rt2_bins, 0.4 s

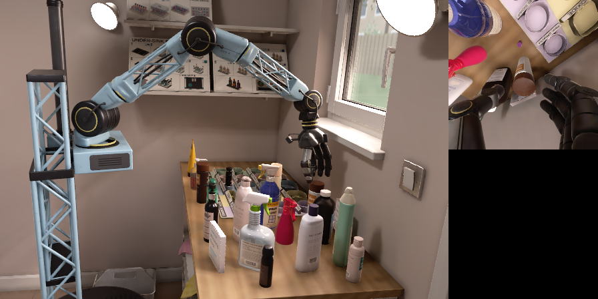R 818 -364 212, 11 -18 -98, 85 52 0, 76, tips 0 -51 176, 30 48 178, 0 49 178, -30 48 178. Camera -28 -1454 644, 38 89 -25, 92 -38 4

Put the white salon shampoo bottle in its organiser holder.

0 130 122 96 128 128 128 142 128 131 128 128 127 128 128 127 128 128 128 128
